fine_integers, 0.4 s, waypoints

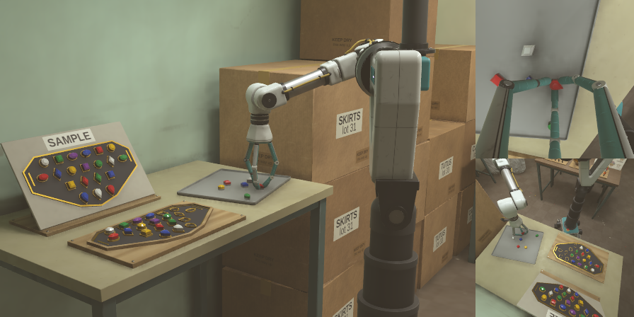R 370 -556 17, 0 0 -100, -77 63 0, 17, tips 0 -15 199, 13 7 199, -13 8 199. Base. Camera 156 1377 569, 14 -96 -23, -99 -15 0
36965,-55623,1745,13434,-28364,7,1719,0,-1469,19862,1300,743,19906,-1317,782,19907,0,0,0

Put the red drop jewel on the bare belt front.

38237,-51817,6046,13435,-28366,7,318,0,-933,19690,469,318,19602,-498,311,19605,-37,0,-1
